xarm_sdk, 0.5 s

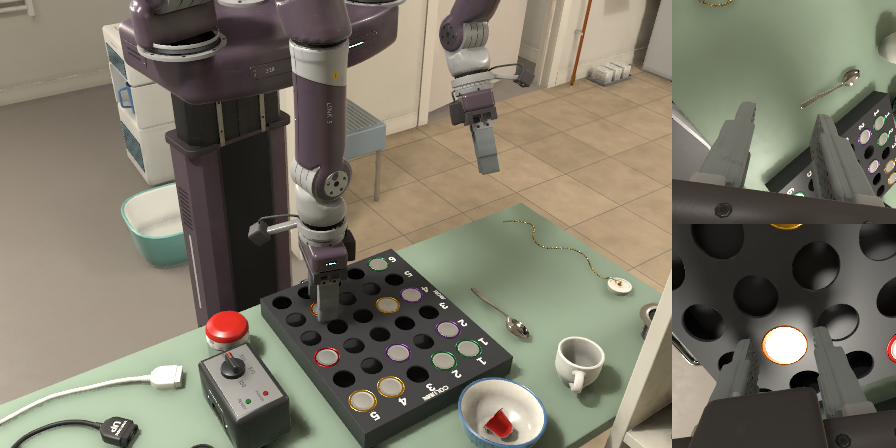R 348 -160 52, 1 0 -100, 91 -42 1, 45. L 361 191 162, 50 -16 -85, 58 -67 47, 44. Base. Camera 933 -636 722, -62 53 -57, 65 76 0
right.set_servo_cartesian([347.7, -160.1, 52.2, 179.6, 0.0, 65.4])
right.set_gripper_position(406)
left.set_servo_cartesian([360.8, 191.4, 162.1, 151.3, -14.1, 48.7])
left.set_gripper_position(398)
base.move(0.0, 0.0, 0.0)

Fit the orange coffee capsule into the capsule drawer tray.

right.set_servo_cartesian([347.0, -159.8, 121.1, 179.5, 0.1, 65.4])
right.set_gripper_position(416)
left.set_servo_cartesian([360.5, 191.7, 162.2, 151.3, -14.1, 48.7])
base.move(0.2, 0.1, 0.0)
